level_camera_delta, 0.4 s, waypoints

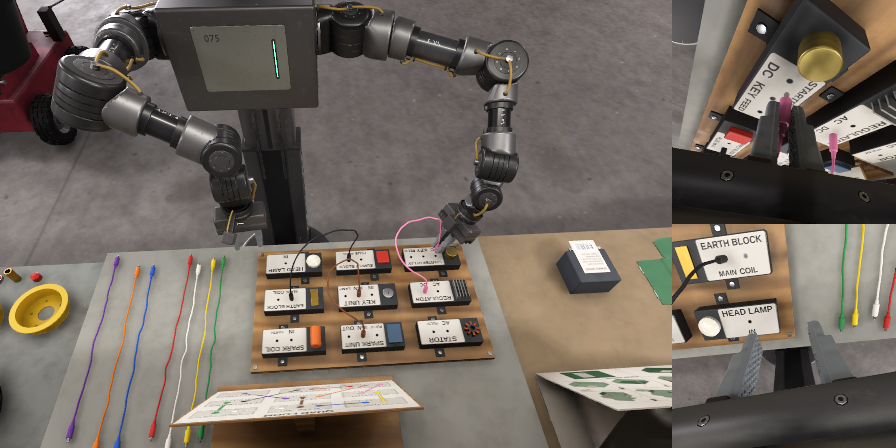R -213 809 573, 0 100 -1, -98 0 -17, 44. L 292 940 654, -43 88 -19, 40 0 -92, 10. Base. Camera 1032, 0 79 62, 100 0 0

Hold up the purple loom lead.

R348556489500500501500 L500500500500500500490 B500500500
